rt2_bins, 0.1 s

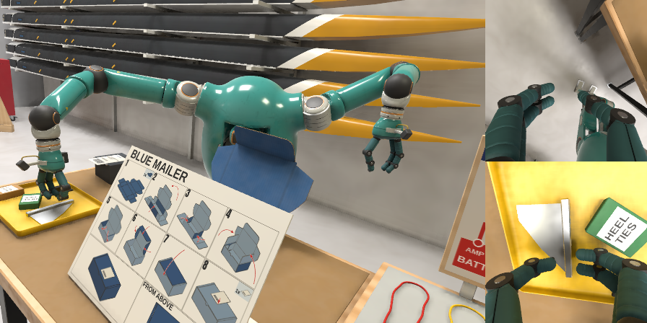R 480 -498 31, 5 12 -99, -44 -89 -13, 26, tips 0 -22 129, 12 21 131, -12 21 131. L 308 423 209, -1 0 -100, 35 -94 -1, 35, tips 0 27 146, 12 -26 146, -12 -26 147. Base. Camera 1273 106 465, -95 -9 -29, -13 99 10

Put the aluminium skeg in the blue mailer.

0 128 128 122 129 127 129 203 128 128 128 128 128 128 128 128 128 128 128 128 128 128 128 183 128 128 128 128 128 128 128 128 128 128 128 128
